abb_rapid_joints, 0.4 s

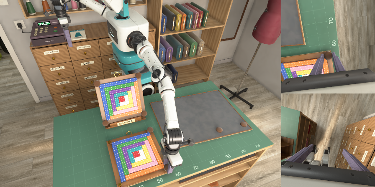R joints 125 30 -99 95 -59 96 -116, 424 -116 343, 0 0 -100, 0 -100 0, 128. L joints 71 87 -115 25 -49 72 -75, 168 825 42, 0 0 -100, 11 99 0, 36. Torso joints 394. Base. Camera 474 1168 939, -31 -67 -68, -91 42 0
T_ROB_R: MoveAbsJ [125.3,29.6,-99.0,94.6,-58.9,96.4,-115.5], vmax, fine, tool0;
T_ROB_R: g_MoveTo 128.0;
T_ROB_L: MoveAbsJ [71.2,87.4,-115.0,25.1,-49.4,72.2,-74.9], vmax, fine, tool0;
T_ROB_L: g_MoveTo 35.8;
Set_torso [394.3];
Set_base [0.0,0.0,0.0];

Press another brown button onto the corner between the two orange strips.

T_ROB_R: MoveAbsJ [125.3,29.0,-98.9,94.2,-58.8,96.5,-115.4], vmax, fine, tool0;
T_ROB_L: MoveAbsJ [63.9,84.0,-117.1,20.0,-39.0,71.6,-78.3], vmax, fine, tool0;
T_ROB_L: g_MoveTo 0.0;
Set_base [0.0,0.1,0.0];
